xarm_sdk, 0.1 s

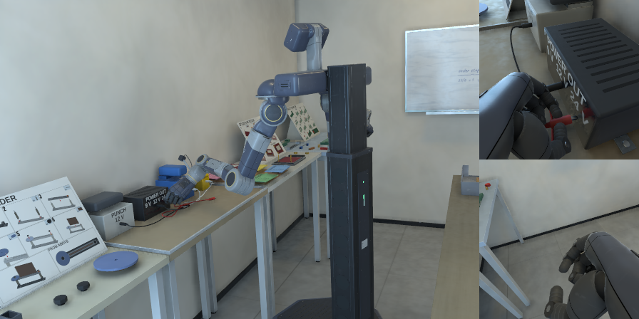R 263 -734 185, 68 -19 -71, -27 -96 0, 10, tips 17 29 106, 18 65 108, 6 43 74, -10 40 66, -21 39 59. L 563 377 35, 55 15 -82, 26 -97 0, 1, tips 17 -34 106, 19 -55 108, 6 -45 62, -10 -43 56, -22 -42 51. Base. Camera -1038 1552 610, 68 -70 -20, -72 -69 -7
right.set_servo_cartesian([263.3, -734.5, 185.2, 179.8, -44.6, -15.3])
right.set_gripper_position(87)
right.move_thumb(17.4, 29.4, 106.1)
right.move_index(17.7, 65.0, 107.6)
right.move_middle(6.2, 43.5, 74.1)
right.move_ring(-9.7, 40.2, 66.3)
right.move_little(-21.0, 39.1, 59.5)
left.set_servo_cartesian([562.5, 376.6, 35.2, -179.7, -35.1, 14.7])
left.set_gripper_position(9)
left.move_thumb(17.1, -34.2, 106.4)
left.move_index(18.9, -55.3, 108.4)
left.move_middle(6.5, -45.0, 62.5)
left.move_ring(-10.2, -43.2, 55.9)
left.move_little(-21.9, -41.6, 51.1)
base.move(0.0, 0.0, 0.0)

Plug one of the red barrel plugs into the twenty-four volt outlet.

right.set_servo_cartesian([263.4, -734.2, 185.4, 179.8, -44.6, -15.3])
right.move_thumb(17.5, 29.3, 106.1)
right.move_index(17.9, 65.3, 107.6)
right.move_middle(6.4, 43.8, 73.7)
right.move_ring(-9.8, 40.1, 65.9)
right.move_little(-20.8, 39.0, 59.5)
left.set_servo_cartesian([559.0, 376.6, 32.5, -179.7, -32.2, 17.0])
left.set_gripper_position(0)
left.move_thumb(19.1, -41.7, 102.9)
left.move_index(20.3, -47.2, 103.9)
left.move_middle(6.5, -45.0, 62.8)
left.move_ring(-10.4, -43.0, 56.0)
left.move_little(-21.8, -41.6, 51.9)
base.move(0.0, 0.2, 0.0)
